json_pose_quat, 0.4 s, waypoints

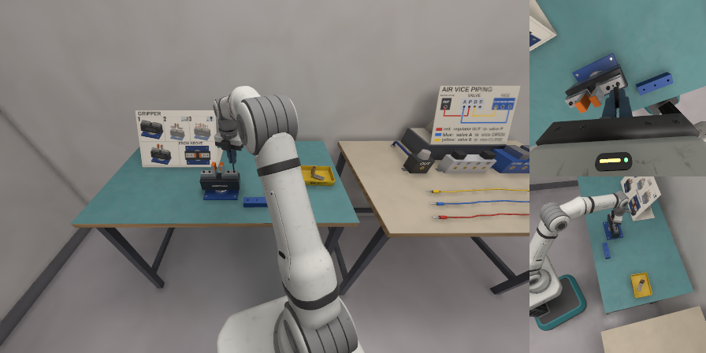R 673 69 182, 0 0 -100, -58 -81 0, 4. Base. Head -17 41. Camera 4 126 669, 72 -21 -66, -29 -96 0
{"arm": {"position": [0.673, 0.069, 0.182], "rotation": [0.000, -0.952, 0.305, -0.001], "gripper": 0.004}, "base": [0.000, 0.000, 0.000], "head": [-0.290, 0.722]}

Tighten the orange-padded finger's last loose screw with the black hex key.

{"arm": {"position": [0.673, 0.069, 0.178], "rotation": [0.000, -0.953, 0.304, -0.001], "gripper": 0.000}, "head": [-0.290, 0.721]}
